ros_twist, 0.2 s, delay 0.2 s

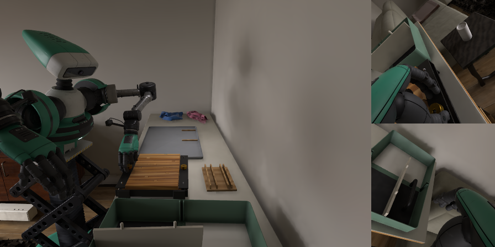R 401 -525 296, -1 0 -100, 100 -2 -1, 96, tips 15 -12 123, 21 106 124, 4 106 125, -13 107 122, -28 104 102. L 373 -94 105, 0 1 -100, -17 99 0, 32, tips 22 -22 125, 24 -69 126, 6 -69 125, -10 -40 66, -21 -38 59. Base. Camera 767 -884 566, -17 94 -30, 98 18 0

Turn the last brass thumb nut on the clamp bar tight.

right_twist: {linear: {x: 0.000, y: 0.000, z: 0.000}, angular: {x: 0.00, y: 0.00, z: 0.00}}
right_gripper: {position: 0.096}
right_thumb: {thumb_x: 0.000, thumb_y: 0.000, thumb_z: 0.000}
right_index: {index_x: 0.000, index_y: 0.000, index_z: 0.000}
right_middle: {middle_x: 0.000, middle_y: 0.000, middle_z: 0.000}
right_ring: {ring_x: 0.000, ring_y: 0.000, ring_z: 0.000}
right_little: {little_x: 0.000, little_y: 0.000, little_z: 0.000}
left_twist: {linear: {x: -0.003, y: 0.120, z: -0.002}, angular: {x: 0.00, y: 0.00, z: 0.00}}
left_gripper: {position: 0.028}
left_thumb: {thumb_x: -0.004, thumb_y: -0.005, thumb_z: 0.001}
left_index: {index_x: 0.000, index_y: 0.000, index_z: 0.000}
left_middle: {middle_x: 0.000, middle_y: 0.000, middle_z: 0.000}
left_ring: {ring_x: 0.000, ring_y: 0.000, ring_z: 0.000}
left_little: {little_x: 0.000, little_y: 0.000, little_z: 0.000}
cmd_vel: {linear: {x: -0.002, y: -0.001}, angular: {z: -0.01}}
